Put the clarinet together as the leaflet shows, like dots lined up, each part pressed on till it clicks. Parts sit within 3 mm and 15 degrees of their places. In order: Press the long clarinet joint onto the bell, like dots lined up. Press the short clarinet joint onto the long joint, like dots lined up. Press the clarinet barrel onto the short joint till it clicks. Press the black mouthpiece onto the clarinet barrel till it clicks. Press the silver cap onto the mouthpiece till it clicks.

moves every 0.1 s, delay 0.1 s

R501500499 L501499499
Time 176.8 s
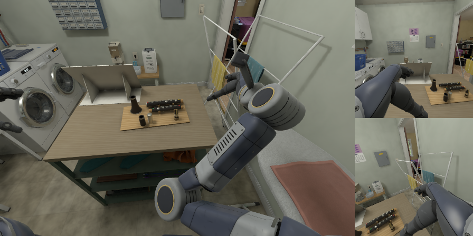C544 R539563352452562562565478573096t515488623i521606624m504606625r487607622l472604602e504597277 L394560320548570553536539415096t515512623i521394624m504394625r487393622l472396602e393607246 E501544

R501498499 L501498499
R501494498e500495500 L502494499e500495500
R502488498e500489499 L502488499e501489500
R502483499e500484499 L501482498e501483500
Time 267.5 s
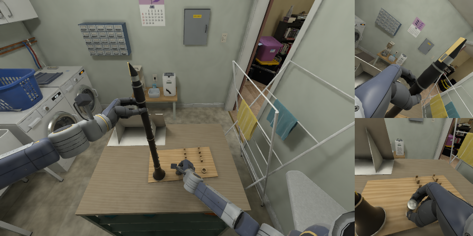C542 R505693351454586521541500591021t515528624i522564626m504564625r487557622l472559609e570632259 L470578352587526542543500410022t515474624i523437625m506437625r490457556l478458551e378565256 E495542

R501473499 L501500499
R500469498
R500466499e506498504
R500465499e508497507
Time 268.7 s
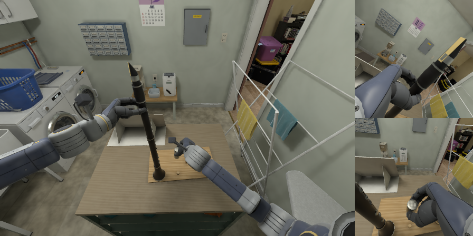C542 R503643351453587518536500593021t515528624i522564626m504564625r487557622l472558609e578625273 L470578352587526542543500410022t515474624i523437625m506437625r490457556l478458551e378565256 E495542

R497447499500496501500e502478534
R497447499500496501500e500476534
R497448500500496500500e498473535
R497448500500496500500e496471534
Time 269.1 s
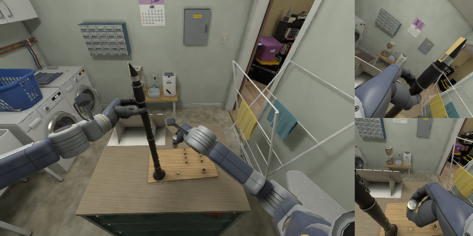C542 R502620351452586515530500595021t515528624i522564626m504564625r487557622l472558609e579616287 L470578352587526542543500410022t515474624i523437625m506437625r490457556l478458551e378565256 E495542

R497447499500496500500t505530489i498479492e494469532
R497447499500496500500e493467530
R497448499500497500500e492466528
R497448500500497500500e491465526 Lt497480494
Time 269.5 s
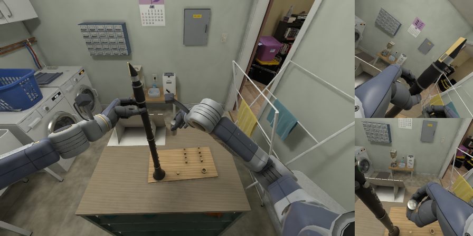C542 R500598351451587512525500597021t516528625i521564626m504564625r487557622l472558609e577603301 L470578352587526542543500410022t515474624i523437625m506437625r490457556l478458551e378565256 E495542

R497448500500496500500e490463523
R497448499500496500500e489462520
R496447499500496500500e488462518
R495447499500496500500e492458515
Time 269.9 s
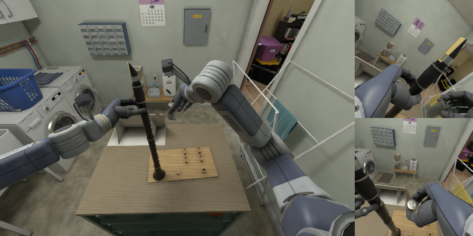C542 R498575351451587510519500598021t516527625i521564626m504563625r487557622l472558609e573587312 L470578352587526542543500410022t515474624i523437625m506437625r490457556l478458551e378565256 E495542

R495448500500496500500e501448511
R495448500501496501500e507445506
R494448499501496501500e505443501
R492448499500495500500e497448499
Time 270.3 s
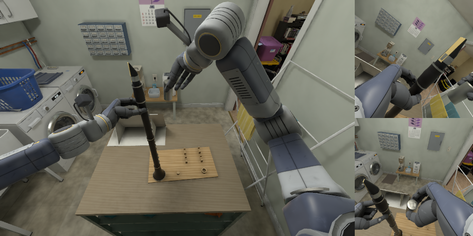C542 R496552351450587507513500599021t516527625i521564626m504563625r487557622l472558609e572565317 L470578352587526542543500410022t515474624i523437625m506437625r490457556l478458551e378565256 E495542

R489449500500495500500e485458499
R486449500500495501500e478462498
R479454500500494500500e474465496
R472460500500492500500
